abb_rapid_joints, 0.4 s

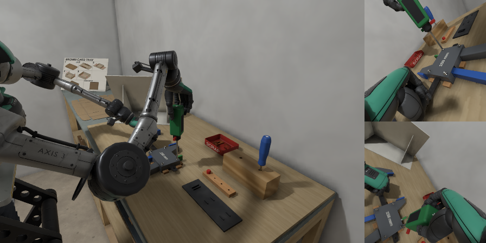R joints 56 19 -40 95 44 -87 12, 543 -26 233, -1 0 -100, 82 57 -1, 36, tips 13 20 124, 21 70 125, 4 72 125, -13 72 122, -27 66 109. L joints 63 57 -90 102 42 -20 31, 511 134 41, 22 -17 -96, -75 60 -27, 0, tips 21 -44 81, 19 -39 120, 6 -43 74, -10 -40 66, -22 -38 59. Torso joints 339. Base. Camera 190 -629 508, 49 77 -40, 84 -53 0
T_ROB_R: MoveAbsJ [56.5,18.7,-40.0,94.7,44.0,-87.3,12.2], vmax, fine, tool0;
T_ROB_R: g_MoveTo 35.9;
T_ROB_R: Set_thumb [13.3,20.0,124.0];
T_ROB_R: Set_index [20.7,70.1,125.3];
T_ROB_R: Set_middle [4.0,71.7,125.0];
T_ROB_R: Set_ring [-12.5,71.6,121.5];
T_ROB_R: Set_little [-27.2,66.5,109.3];
T_ROB_L: MoveAbsJ [62.8,57.4,-89.7,102.5,41.8,-19.6,31.4], vmax, fine, tool0;
T_ROB_L: g_MoveTo 0.0;
T_ROB_L: Set_thumb [21.3,-44.0,80.6];
T_ROB_L: Set_index [18.9,-39.2,120.3];
T_ROB_L: Set_middle [6.1,-43.4,74.1];
T_ROB_L: Set_ring [-9.9,-40.0,66.3];
T_ROB_L: Set_little [-21.8,-38.3,59.4];
Set_torso [338.9];
Set_base [0.0,0.0,0.0];

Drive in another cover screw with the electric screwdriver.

T_ROB_R: MoveAbsJ [56.8,18.8,-39.8,93.7,45.6,-87.2,9.8], vmax, fine, tool0;
T_ROB_R: g_MoveTo 20.8;
T_ROB_R: Set_thumb [28.3,61.0,107.0];
T_ROB_R: Set_index [19.7,48.9,119.1];
T_ROB_R: Set_middle [3.9,58.7,121.0];
T_ROB_R: Set_ring [-11.9,65.3,120.2];
T_ROB_R: Set_little [-27.1,66.4,109.3];
T_ROB_L: MoveAbsJ [62.8,57.0,-89.9,101.6,42.0,-19.2,31.1], vmax, fine, tool0;
T_ROB_L: Set_thumb [21.8,-44.1,81.0];
T_ROB_L: Set_index [15.9,-45.2,123.3];
T_ROB_L: Set_middle [5.9,-43.2,73.9];
T_ROB_L: Set_ring [-10.1,-39.4,66.3];
T_ROB_L: Set_little [-21.7,-38.4,59.3];
Set_base [-0.1,0.1,0.0];
